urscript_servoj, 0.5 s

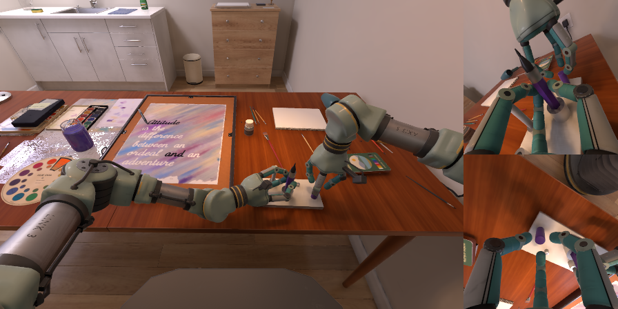R joints 82 46 -83 99 -133 113 109, 509 -260 824, 0 -1 -100, 5 100 -1, 34, tips 0 -25 146, 22 13 147, -22 13 147. L joints 73 16 -114 96 -58 -36 -120, 517 -169 839, 40 -92 -4, -92 -40 -1, 10, tips 0 20 146, 5 -8 143, -6 -8 142. Torso joints 267. Base. Head 0 42. Camera 109 -1 1310, 74 0 -67, 0 -100 0
servoj([1.4226, 0.8084, -1.4421, 1.7335, -2.3207, 1.9689, 1.8959]) # right
rq_move(194) # right
set_thumb([0.000, -0.025, 0.146]) # right
set_index([0.022, 0.013, 0.147]) # right
set_middle([-0.022, 0.013, 0.147]) # right
servoj([1.2822, 0.2863, -1.9820, 1.6688, -1.0060, -0.6203, -2.1022]) # left
rq_move(236) # left
set_thumb([0.000, 0.020, 0.146]) # left
set_index([0.005, -0.008, 0.143]) # left
set_middle([-0.006, -0.008, 0.142]) # left
set_torso([0.267])
set_base([0.000, 0.000, 0.0000])
set_head([-0.0005, 0.7317])

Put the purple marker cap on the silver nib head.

servoj([1.3699, 0.8052, -1.4384, 1.7241, -2.3370, 1.9237, 1.9187]) # right
rq_move(205) # right
set_thumb([0.000, -0.021, 0.146]) # right
set_index([0.018, 0.010, 0.147]) # right
set_middle([-0.018, 0.011, 0.147]) # right
rq_move(255) # left
set_thumb([0.000, -0.003, 0.133]) # left
set_index([-0.010, 0.007, 0.130]) # left
set_middle([0.009, 0.004, 0.131]) # left
